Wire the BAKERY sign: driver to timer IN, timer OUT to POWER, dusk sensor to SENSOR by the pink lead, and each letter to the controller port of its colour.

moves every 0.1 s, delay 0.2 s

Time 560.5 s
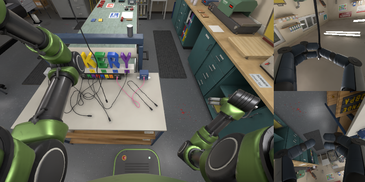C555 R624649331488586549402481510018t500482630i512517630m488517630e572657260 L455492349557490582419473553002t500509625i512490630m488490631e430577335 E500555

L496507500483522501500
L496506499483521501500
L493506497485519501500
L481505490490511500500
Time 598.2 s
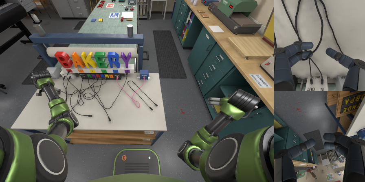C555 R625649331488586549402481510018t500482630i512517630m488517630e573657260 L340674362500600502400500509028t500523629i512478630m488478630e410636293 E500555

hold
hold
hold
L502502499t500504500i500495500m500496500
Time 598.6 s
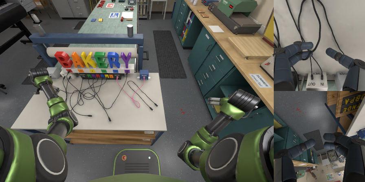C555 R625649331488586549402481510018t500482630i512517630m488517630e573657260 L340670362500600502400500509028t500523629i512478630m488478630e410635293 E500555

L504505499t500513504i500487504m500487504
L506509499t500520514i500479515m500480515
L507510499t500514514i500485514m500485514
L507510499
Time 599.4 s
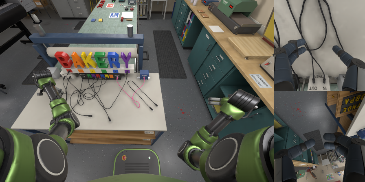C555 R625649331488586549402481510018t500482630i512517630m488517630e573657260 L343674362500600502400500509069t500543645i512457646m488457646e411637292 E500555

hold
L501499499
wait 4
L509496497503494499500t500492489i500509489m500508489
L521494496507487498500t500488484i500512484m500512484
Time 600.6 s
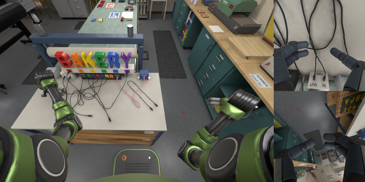C555 R625648331488587549402481510018t500482630i512517630m488517630e573657260 L350674361502599510400503494047t500533631i512469632m488468632e415640290 E500555

L570496487519460488500t500497499i500502499m500502499
L569497488519460486500t500491496i500506498m500506498
L568498488519460485500t500499501i500502501m500502501
L567499488520461485500t500496499i500503500m500503500
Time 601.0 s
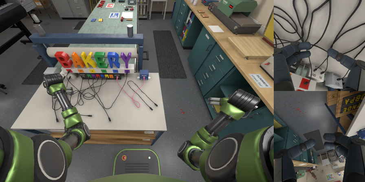C555 R625649331488587549402481510018t500482630i512517630m488517630e573657260 L371672358503594533412518456035t500526629i512474630m488473630e425649281 E500555

L565500488522462486500t500490496i500508498m500508498
L563500488524464486500t500501501i500500501m500501500
L560500488525465485500t500504502m500499501
L557500489525465482500
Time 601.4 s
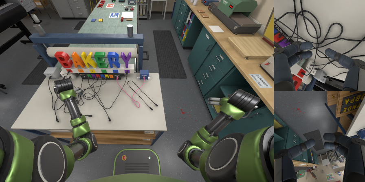C555 R625649331488587549402481510018t500482630i512517630m488517630e573657260 L392672356498584554441543431023t500519626i512479629m488479629e436655269 E500555

L555500490522465479500
L553500491520465476500
L551500491516465474500
L550500492513465472500
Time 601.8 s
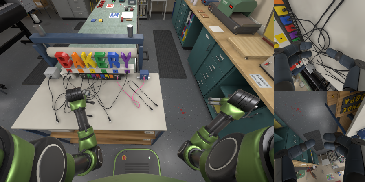C555 R624649331488586549402481510018t500482630i512517630m488517630e573657260 L410671354487568572479569431031t500525629i512476631m488476631e445659254 E500555

L550500492508465471500
L550500493505465470500
L550500493500465470500
L551499493496465470500
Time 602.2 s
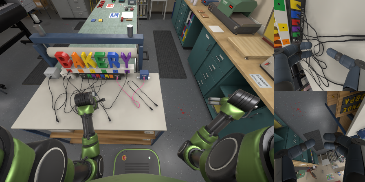C555 R624649331488586549402481510018t500482630i512517630m488517630e573657260 L426671352477563574525577442032t500525629i512476631m488476631e449660244 E500555

L553498493492464471500
L556499493489464472500
L559499493486464474500
L561499493484464476500
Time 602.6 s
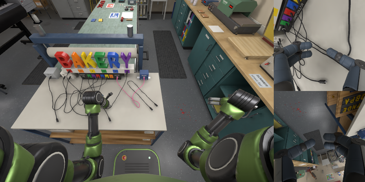C555 R624649331488586549402481510018t500482630i512517630m488517630e573657260 L442671350472573562568561458032t500525629i512476631m488476631e448660245 E500555

L563499492485463477500
L564500492488462477500
L567500491489461477500
L568500491490460477500
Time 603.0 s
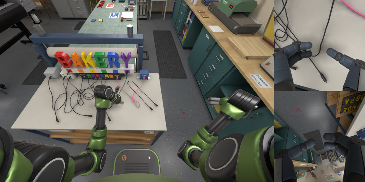C555 R624649331488587549402481510018t500482630i512517630m488517630e573657260 L462672347473588538592535484032t500525629i512476631m488476631e450659254 E500555

L571501490489460477500
L572502490487460478500
L572502491486461479500
L569503491485463481500
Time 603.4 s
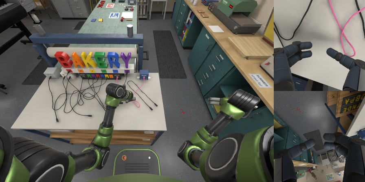C555 R624649331488586549402481510018t500482630i512517630m488517630e573657260 L484672345483597518597512523032t500525629i512476631m488476631e453658258 E500555

L557504493487469484500
L542505494490476488500
L524504496494485493500
L512502497
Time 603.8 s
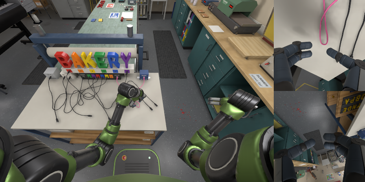C555 R624649331488587549402481510018t500482630i512517630m488517630e572657260 L505674342499600499582501557032t500525629i512476631m488476631e457657263 E500555

hold
hold
hold
hold
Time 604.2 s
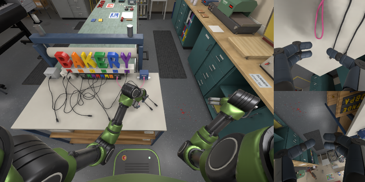C555 R624649331488586549402481510018t500482630i512517630m488517630e572657260 L510674341504600495576500565032t500525629i512476631m488476631e458657264 E500555

hold
hold
L497500499
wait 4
B500496500
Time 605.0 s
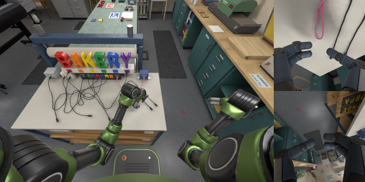C555 R624649331488586549402481510018t500482630i512517630m488517630e572657260 L509675341504600496576500565032t500525629i512476631m488476631e458657263 E500555

B498484499
B496469497
B495458496
B495457496
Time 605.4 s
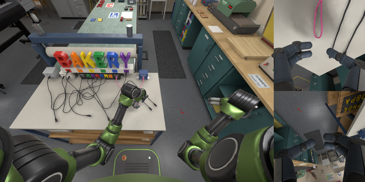C555 R625648331489587549402482510018t500482630i512517630m488517630e573657260 L511675341505600495576499565032t500525629i512476631m488476631e459657263 E500555

B496465498
B497481499
hold
hold
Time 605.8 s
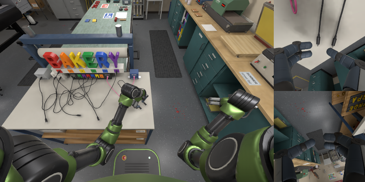C555 R623650332487586549402480510018t500482630i512517630m488517630e568657261 L508674341503600496576500565032t500525629i512476631m488476631e454657264 E500555

hold
hold
hold
hold
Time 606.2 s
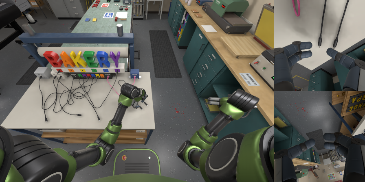C555 R625648331489587549402482510018t500482630i512517630m488517630e574657260 L510675341505600495576499565032t500525629i512476631m488476631e460657263 E500555

hold
hold
hold
hold
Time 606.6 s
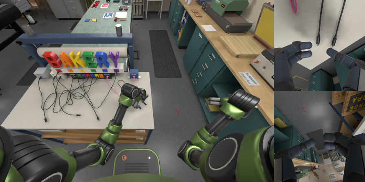C555 R624649331488586549402481510018t500482630i512517630m488517630e572657260 L509675341504600496576500565032t500525629i512476631m488476631e458657263 E500555

hold
hold
R499501499 L499501499
R499503499e500505500 L499504499e500505500
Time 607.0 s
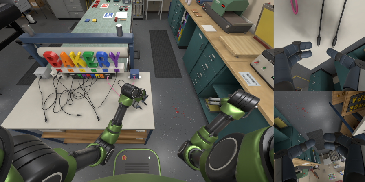C555 R624649331488586549402481510018t500482630i512517630m488517630e572657260 L509675341504600496576500565032t500525629i512476631m488476631e458657263 E500555

R498505499e500507501 L499506499e500507500
R499504499 L499505499
hold
hold
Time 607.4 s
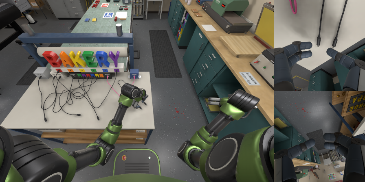C555 R624649331488586549402481510018t500482630i512517630m488517630e572657260 L509675341504600496576500565032t500525629i512476631m488476631e458657263 E500555

hold
L499501499t500499500i500501500m500501500
L498511499t500495500i500505500m500505500
L497521498500501500500
L497529498t500498500i500502500m500502500
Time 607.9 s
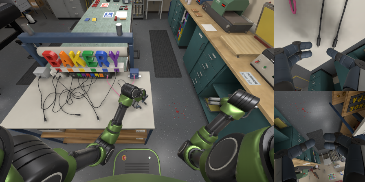C555 R624649331488586549402481510018t500482630i512517630m488517630e572657260 L509675341504600496576500565031t500525629i512476631m488476631e458657263 E500555

L498531499t500497499i500503499m500502499
L498525499t500499500i500501500m500501500
L499519499t500496498i500504498m500503499
L499513498t500492496i500506497m500506498
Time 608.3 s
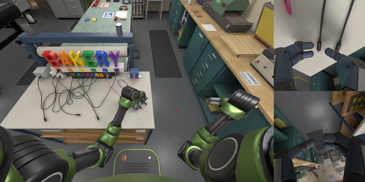C555 R624649331488586549402481510018t500482630i512517630m488517630e572657260 L509682341504600495577500564023t500521629i512480631m488480630e457658260 E500555

L499509498t500501500i500500501m500500501
L499507498t500502502i500499501m500499501
L498506498
Lt500504503i500497502
